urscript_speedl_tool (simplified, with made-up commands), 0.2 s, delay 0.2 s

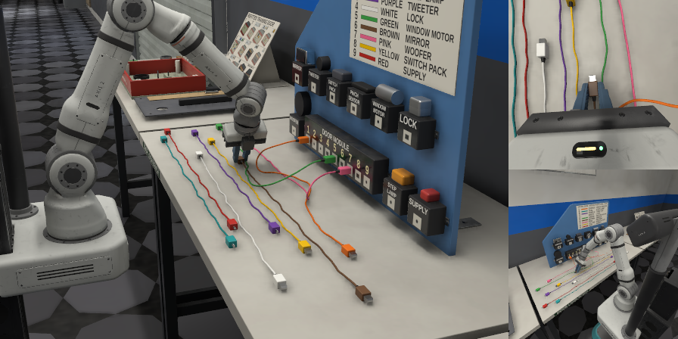R -45 584 1707, -15 86 50, 96 0 29, 17. Base. Camera 604, 0 34 94, 100 1 0

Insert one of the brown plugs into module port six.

speedl(in_tool([0.040, 0.028, -0.155, -0.34, -0.01, 0.55]), a=5)
rq_move(255)
set_base([0.000, 0.000, 0.00])
